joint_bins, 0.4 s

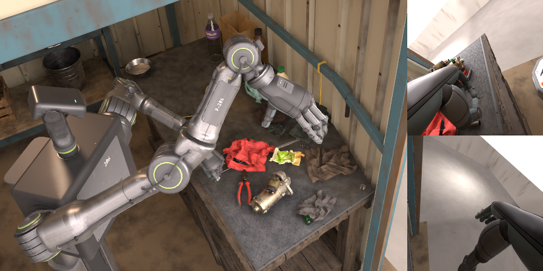R joints 118 1 38 12 -115 31, 703 97 842, 0 0 -100, 100 0 0, 114, tips 18 -13 147, 25 124 148, 5 125 149, -15 125 145, -33 123 122. L joints -39 53 116 61 -34 -29, 257 507 50, 2 5 -100, -88 48 1, 0, tips 21 -44 128, 22 -64 130, 8 -54 75, -12 -51 67, -26 -50 61. Torso joints 865. Camera 902 -801 1727, -32 64 -70, 94 33 -13

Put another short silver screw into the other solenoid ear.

128 128 128 128 128 128 255 128 128 128 128 128 128 128 128 128 128 128 128 128 128 128 138 127 140 109 110 96 0 128 128 128 129 129 128 128 128 128 128 128 128 128 128 128 128
